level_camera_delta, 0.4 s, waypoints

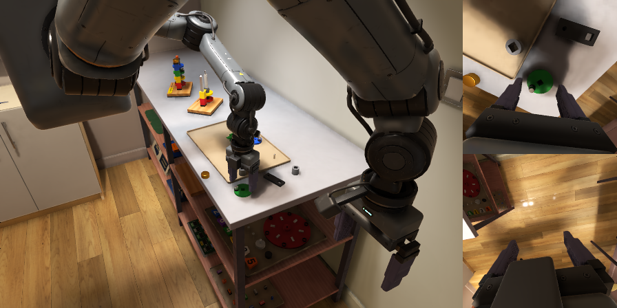R 200 427 328, 0 100 0, 43 0 -90, 94. L 17 646 783, 0 100 0, 75 0 -66, 69. Base. Camera 686, -2 57 82, 100 3 0

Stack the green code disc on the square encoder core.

R500500500 L500528500500500500500 B500500500
